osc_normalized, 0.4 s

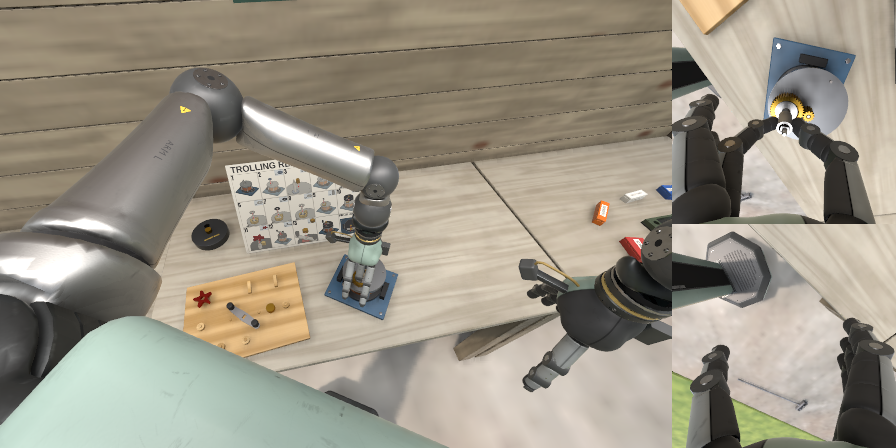R 350 -236 1182, 0 1 -100, 97 -26 -1, 126, tips 0 -75 145, 23 74 147, 0 74 147, -23 74 147. L 468 78 992, -6 0 -100, 100 4 -6, 12, tips 0 16 145, 23 -79 145, 0 -13 147, -23 -87 141. Base. Head 20 51. Camera 127 25 1611, 59 22 -78, 34 -94 0

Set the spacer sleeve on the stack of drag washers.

[0.000, 0.000, 0.000, 0.000, 0.000, 0.000, -1.00, 0.000, 0.000, 0.000, 0.000, 0.000, 0.000, 0.000, 0.000, 0.000, 0.000, 0.000, 0.000, 0.000, -0.003, -0.058, 0.000, 0.000, 0.000, 1.00, 0.000, 0.000, 0.000, 0.000, 0.000, 0.000, 0.000, 0.000, 0.000, 0.000, 0.000, 0.000, 0.000, 0.000, 0.000, 0.000, 0.000]
